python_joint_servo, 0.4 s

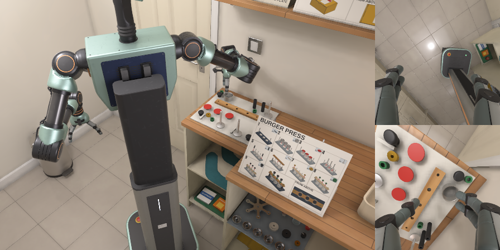R joints -9 58 88 58 -80 18, 384 -548 126, 0 -1 -100, 94 -34 0, 70, tips 0 -44 146, 12 43 147, -12 43 146. L joints -40 26 138 20 -95 109, 215 283 126, 0 0 -100, 0 -100 0, 126, tips 0 75 145, 12 -74 147, -12 -74 147. Torso joints 931. Base. Camera -1047 77 1203, 72 -19 -66, -28 -96 -3
right.servo_j([-0.150, 1.019, 1.530, 1.019, -1.400, 0.308])
right.gripper.move(0.070)
right.move_thumb(0.000, -0.044, 0.146)
right.move_index(0.012, 0.043, 0.147)
right.move_middle(-0.012, 0.043, 0.146)
left.servo_j([-0.690, 0.451, 2.416, 0.345, -1.664, 1.904])
left.gripper.move(0.126)
left.move_thumb(0.000, 0.075, 0.145)
left.move_index(0.012, -0.074, 0.147)
left.move_middle(-0.012, -0.074, 0.147)
torso.move(0.931)
base.move(0.000, 0.000, 0.000)

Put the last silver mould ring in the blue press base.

right.servo_j([-0.149, 1.018, 1.530, 1.018, -1.400, 0.308])
right.move_index(0.012, 0.044, 0.147)
left.servo_j([-0.687, 0.452, 2.414, 0.346, -1.665, 1.904])
base.move(0.000, 0.001, 0.010)
